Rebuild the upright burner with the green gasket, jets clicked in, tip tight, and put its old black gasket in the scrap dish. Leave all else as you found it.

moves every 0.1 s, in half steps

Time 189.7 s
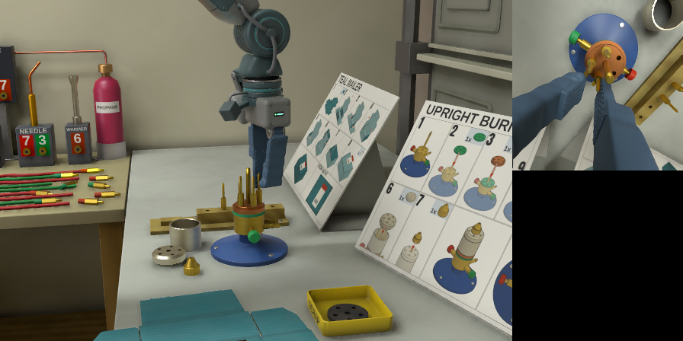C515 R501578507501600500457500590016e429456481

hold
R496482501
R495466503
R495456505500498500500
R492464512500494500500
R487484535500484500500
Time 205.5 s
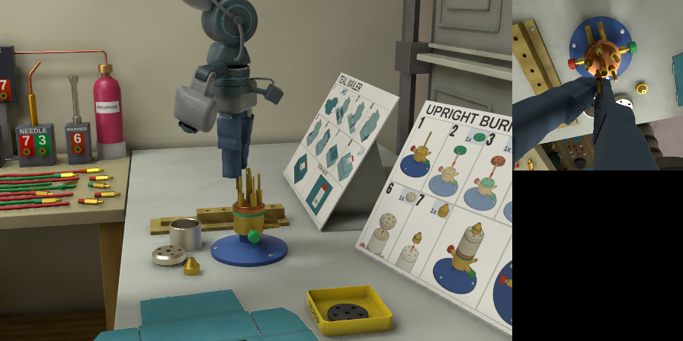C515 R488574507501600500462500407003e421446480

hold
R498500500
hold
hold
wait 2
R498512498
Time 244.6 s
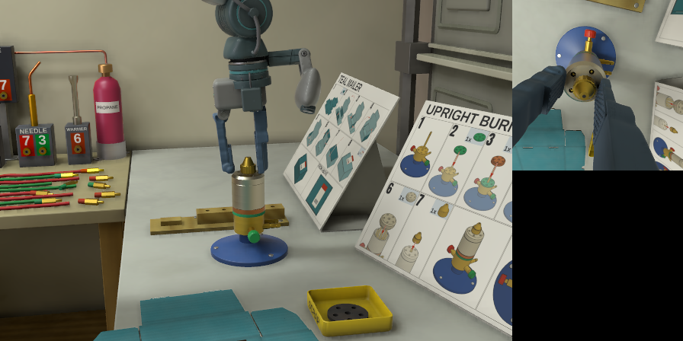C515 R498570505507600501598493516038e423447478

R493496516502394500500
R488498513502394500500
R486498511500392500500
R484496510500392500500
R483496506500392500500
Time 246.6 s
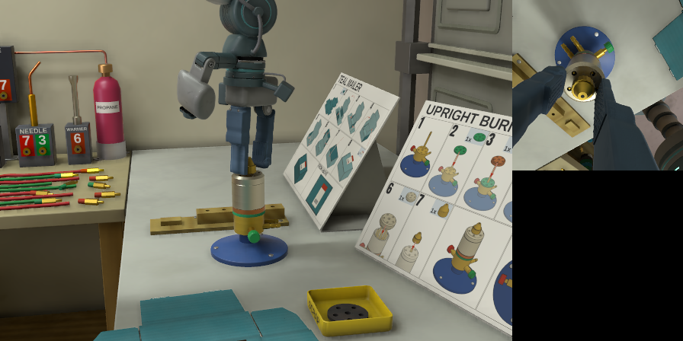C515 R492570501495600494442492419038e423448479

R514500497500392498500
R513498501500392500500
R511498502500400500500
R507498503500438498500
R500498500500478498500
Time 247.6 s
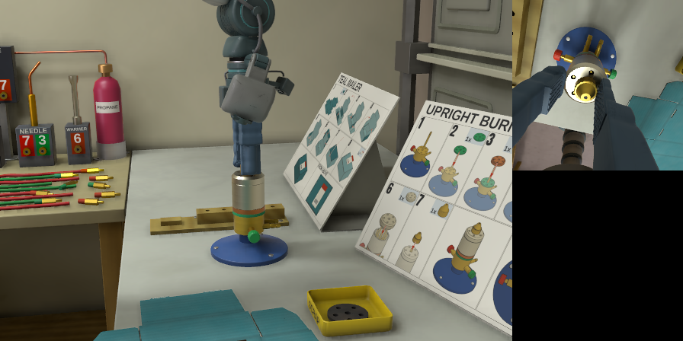C515 R495570501502600492525492403038e423448479

hold
hold
hold
R498496498
hold
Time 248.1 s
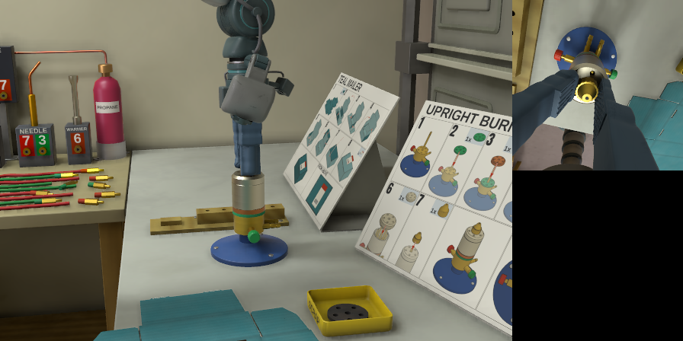C515 R495571501501600492525492403025e423448479

R497496497500508500500
R493496497500544500500
R487496497500584500500
R485496499500604500500
R484496501500608500500
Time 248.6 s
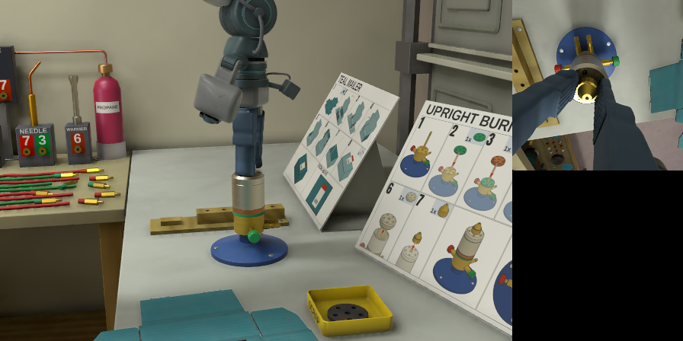C515 R493571501497600492466492406025e423449479

R484496503500608500500
R487496505500608500500
R487496507500608500500
R490496508500608500500
R492496510500608500500
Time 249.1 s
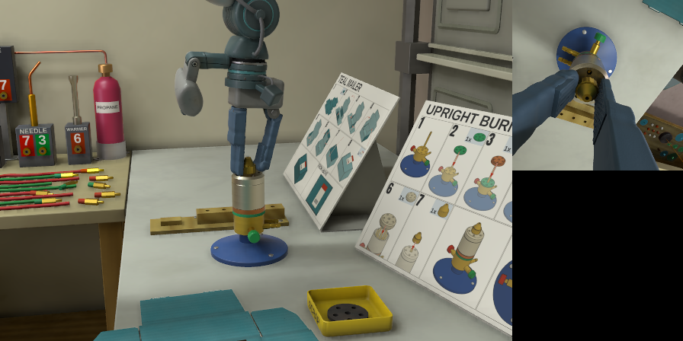C515 R491571504492600498403492476025e424449479

R494496511500608500500
R496496511500608500500
R499496513500610500500
R500496510500610500500
R502496510500608500500
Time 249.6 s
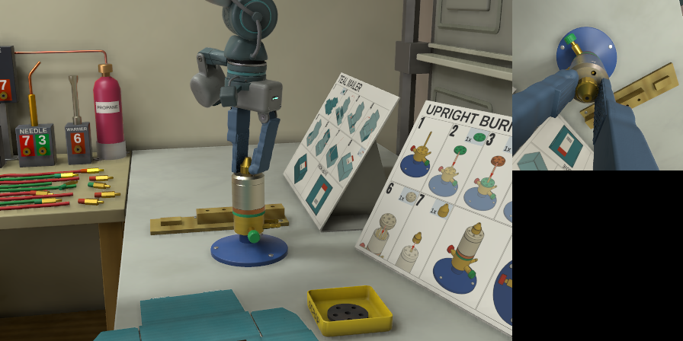C515 R492571507494600505427492568024e424448478

R506496509500608500500
R508496507500608500500
R507496505500608500500
R509496502500608500500
R508496500500608500500
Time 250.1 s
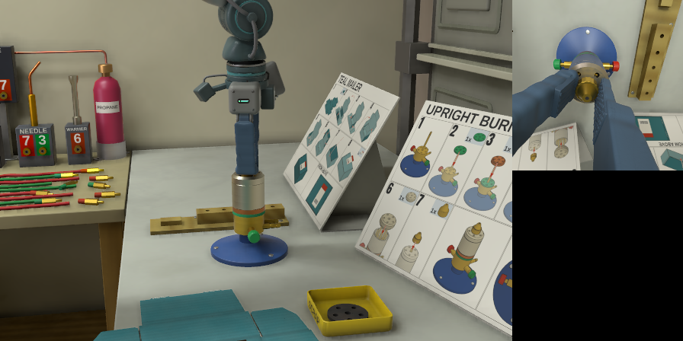C515 R495571508501600508516492598024e423447477

R510496498500606500500
R509496496500606500500
R509496494500608500500
R506496491500608500500
R504496489500608500500
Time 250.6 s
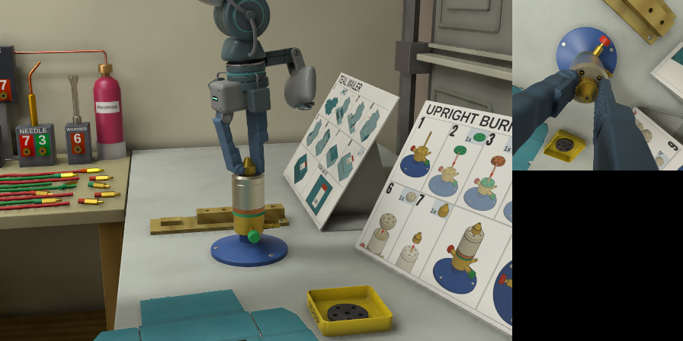C515 R497571506507600503591492541024e422447478

R502496489500608500500
R499496488500606500500
R498496488500606500500
R495496487500608500500
R493496487500608500500
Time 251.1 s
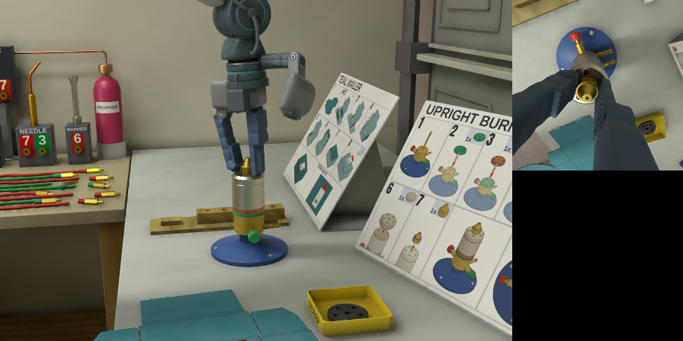C515 R497571503507600495585492448024e422447479

R492496490500600500500
R494496493500564500500
R497496497500524500500
R500496498500504500500
R500496498
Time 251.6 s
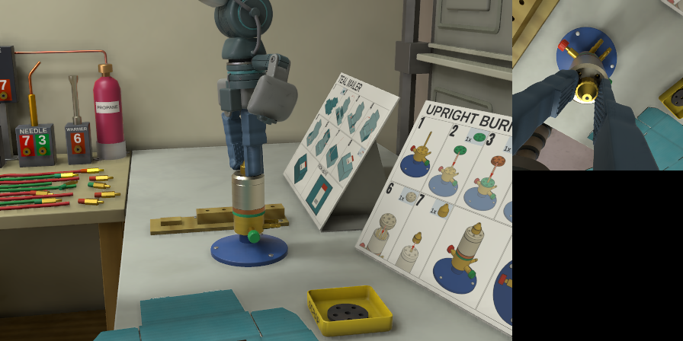C515 R496571502504600493559492420025e423448479

R500496498500500500514
hold
hold
hold
R498498500500492500500
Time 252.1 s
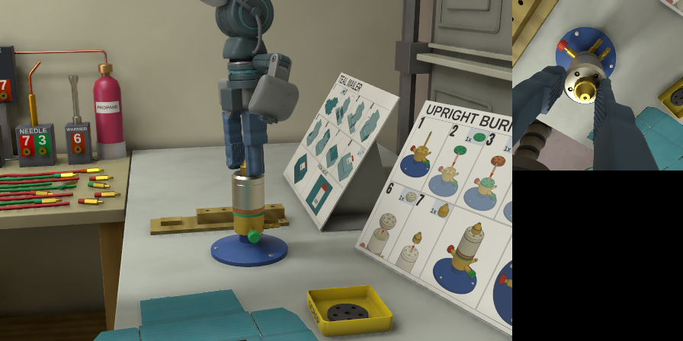C515 R496571501504600493559492420039e423448479

R502496502500456500500
R507494505500416500500
R506494509500396500500
R503496514500394500500
R499498516500394500500
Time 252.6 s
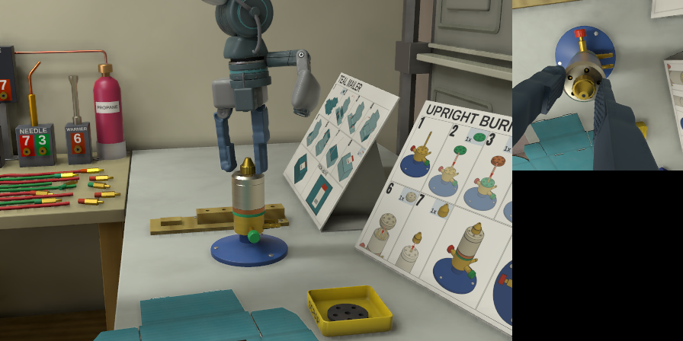C515 R498570504507600498599492486039e423447479

R497498517502392500500
R495496515502392500500
R493496514502392500500
R489496515500394500500
R486498511500394500500
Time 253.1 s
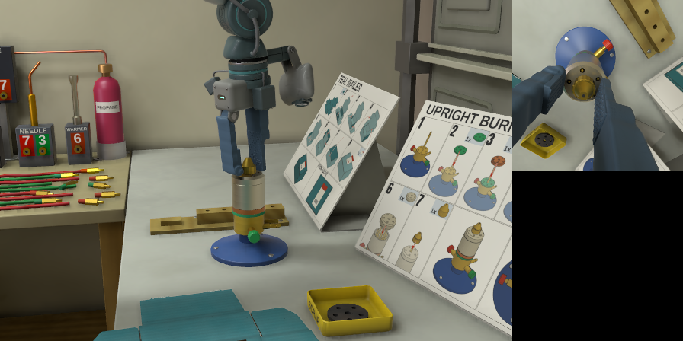C515 R497570508505600505567493574039e423447478

R484498510500392500500
R483498506502392500500
R482496502502392500500
R482496500500394500500
R481496496500394500500
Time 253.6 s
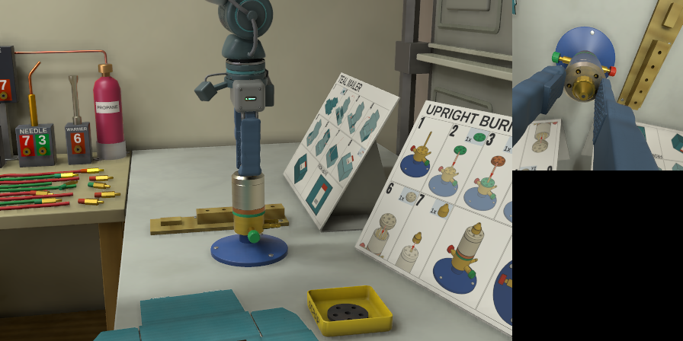C515 R493570508498600507475492597039e423447478

R482498494500392500500
R486498491500392500500
R487498488500392500500
R489496488498394500500
R491496486498394500500
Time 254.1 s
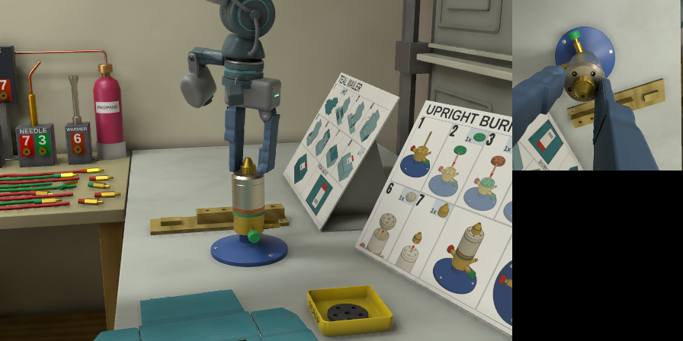C515 R490570506493600502406492533039e423448478

R495496485500394500500
R499498484500392500500
R503498485500392500500
R503498487498394500500
R505496487498394500500
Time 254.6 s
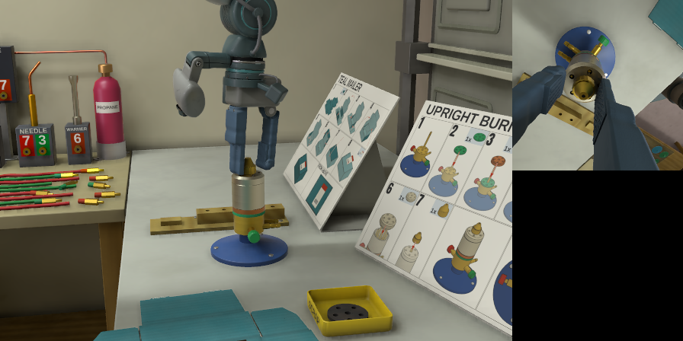C515 R491570502493600495420492440039e423448479

R508496488500392500500
R511498494500392500500
R512500498500394498500
R513500501500394498500
R511498502500400500500
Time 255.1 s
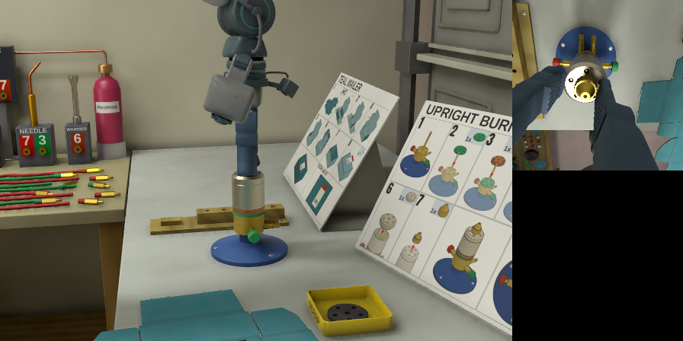C515 R494570501500600492506492400039e423448479

R507498503500436500500
R500498500
hold
hold
R498496500500500498462
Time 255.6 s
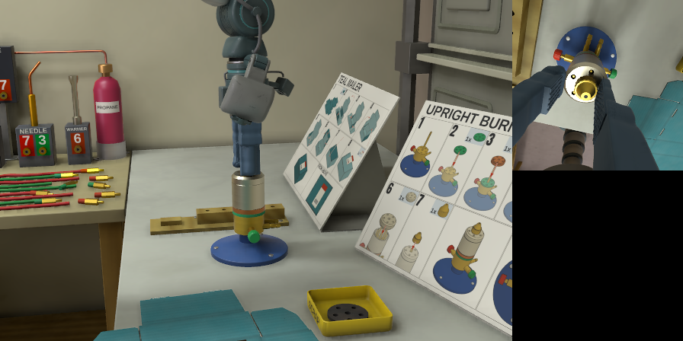C515 R495570501502600492524492403039e423448479

hold
hold
hold
R498498498500508500500
R493498497502544502500
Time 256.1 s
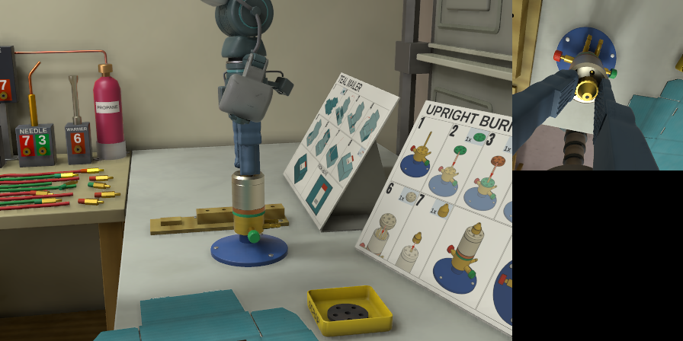C515 R495570501502600491519491402025e423448480

R487498499502584500500
R485498499502604500500
R484498501502608500500
R486498503502606502500
R487498507502606502500
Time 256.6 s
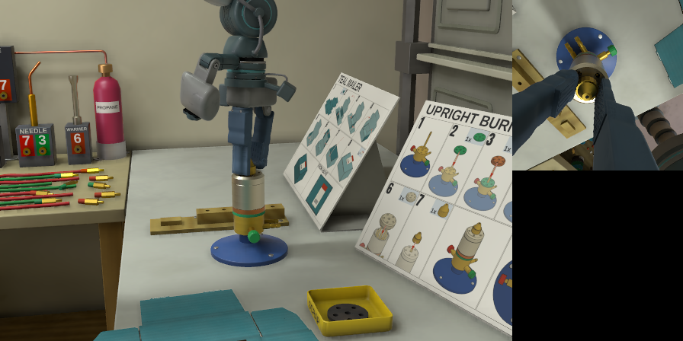C515 R492570502494600493433491427025e423449479

R490498508502608500500
R490498508502608500500
R492498510502606500500
R494498511502606500500
R496498511500608500500
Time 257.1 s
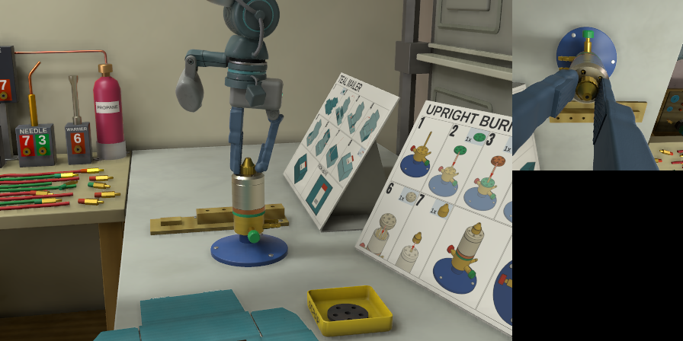C515 R491570505492600501402492515025e424449478

R498498511500608498500
R502498510500606498500
R504498509500606498500
R506498507500608498500
R508498507500608498500
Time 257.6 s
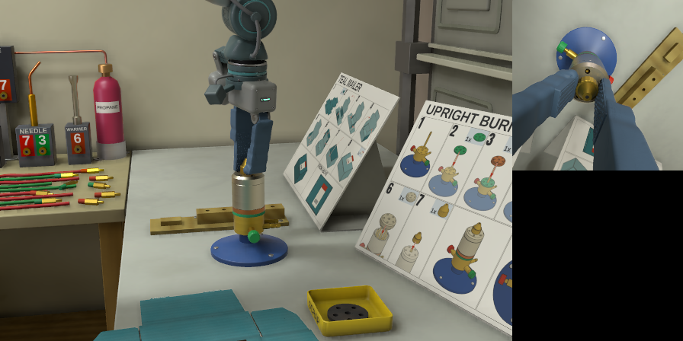C515 R493571507496600507458492590025e424448478

R509496504500606498500
R509496502500606498500
R508496498500606498500
R509496496500608500500
R509496494500608500500
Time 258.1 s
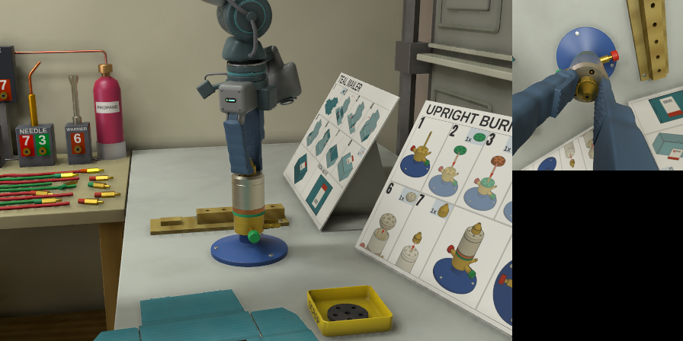C515 R496571507504600507551492586025e423447477

R507498492500608500500
R506498491500608498500
R504498489500612500500
R501498487500612500500
R499498486500610500500
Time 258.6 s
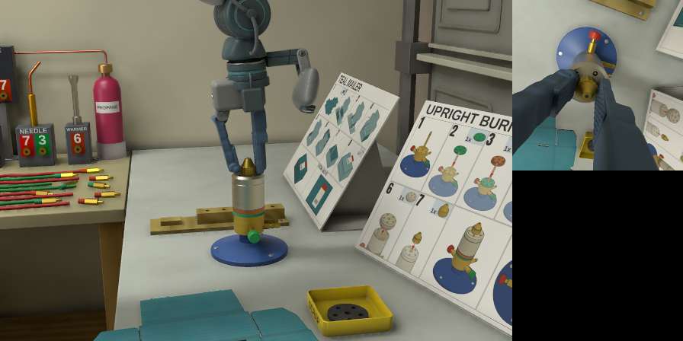C515 R498570504508600501599492507026e422447478

R495498487500610500500
R494498489500604500500
R496498493498566500500
R497498497498528500500
R498498500500508498500
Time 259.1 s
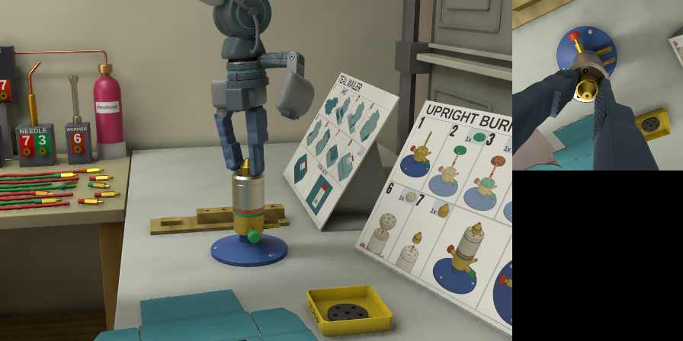C515 R497570502507600495587492452025e422447479

hold
hold
R495498495500548500500
R492498491500588500500
R492498493500570500500
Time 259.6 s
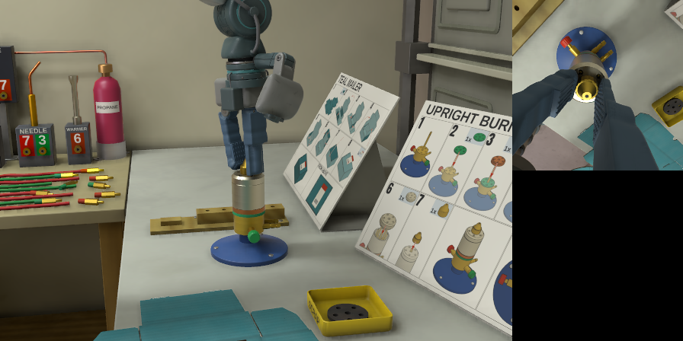C515 R496570502505600494564492423026e422447479

hold
hold
hold
R500498498500504500513
hold
hold
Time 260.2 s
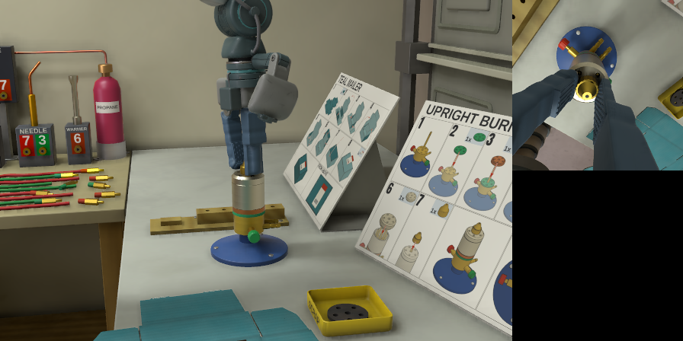C515 R496570501504600493560492420031e423448479

hold
hold
hold
R498496502500474500500
R503496505500430500500
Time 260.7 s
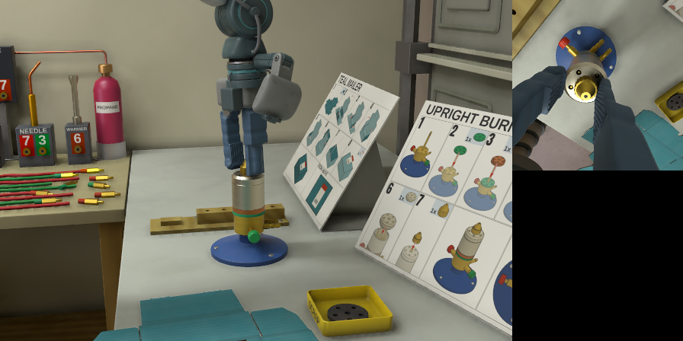C515 R497570502505600494569492428038e423448479

R506496509500398500500
R505498513500386500500
R501498512502410500500
R497498507502454500500
hold
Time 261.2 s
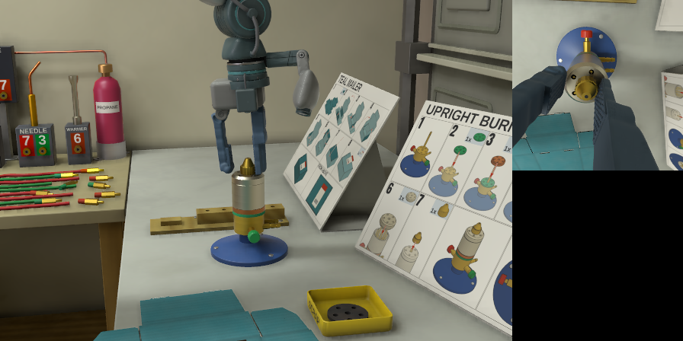C515 R498571504507600499599493491038e422447478

R498498500500500498500
hold
hold
R492496500
R488496501500500500462
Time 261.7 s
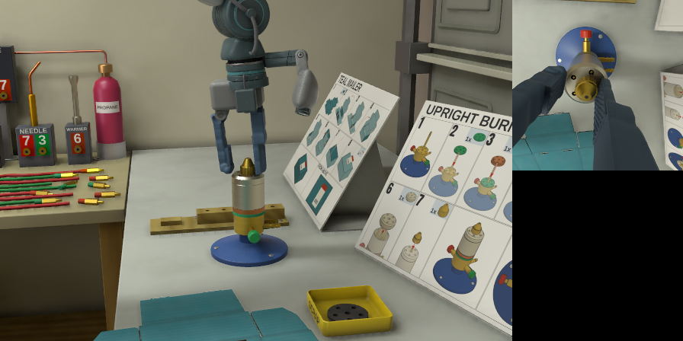C515 R498571504508600499599491491038e422447479

R488496501
hold
hold
hold
R488496501
hold
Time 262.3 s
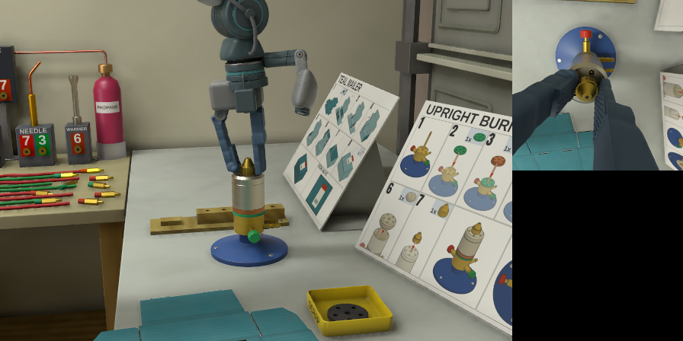C515 R497571504509600499599491491025e421446478

hold
R488496501500508502500
R487496497501546504500
R486496493501588504500
R484496491500612502500
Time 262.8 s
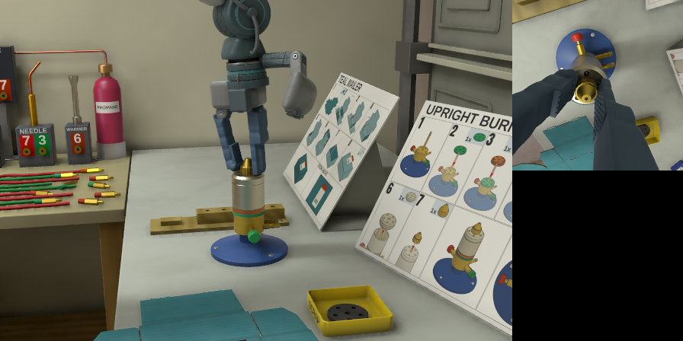C515 R497570503507600497588492453026e422446479

R482496492500612500500
R483498495498574502500
hold
hold
R488498502500506502500
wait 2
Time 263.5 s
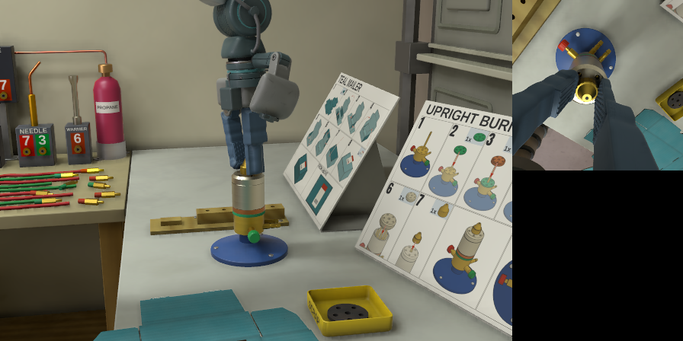C515 R496570502506600493562491422024e422447480

R492498500502506502514
R495498495
R495498495500504502500
hold
R500492498
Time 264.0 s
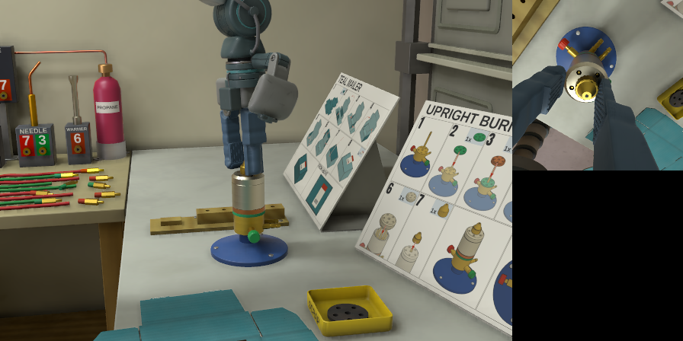C515 R496570501505600493560492421039e422447479

R501484496
R499462496
R496442499
R487428499
R479426498
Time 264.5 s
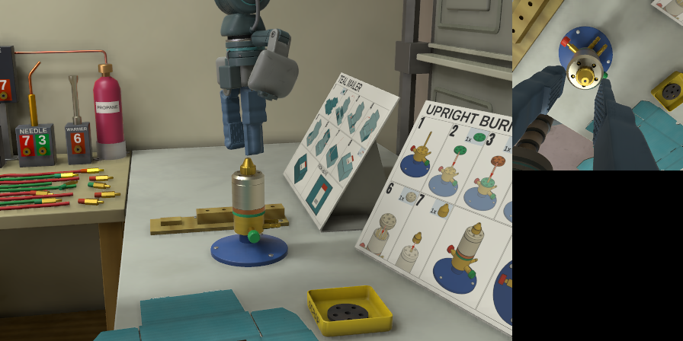C515 R496560501505600493560492420039e418442477

R465436497
R454450495
R456466495
R469478496
R484488499
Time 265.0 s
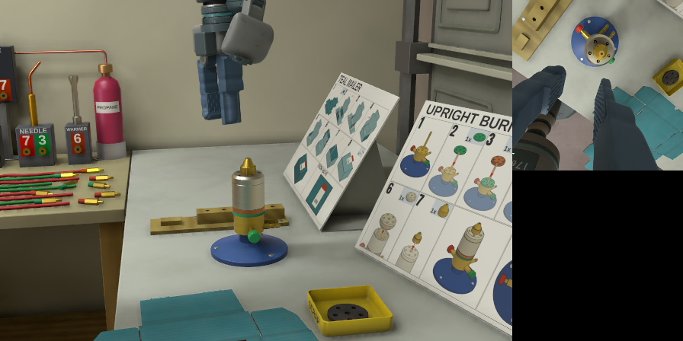C515 R487548500505600493560492420039e408433475

hold
hold
hold
hold
hold
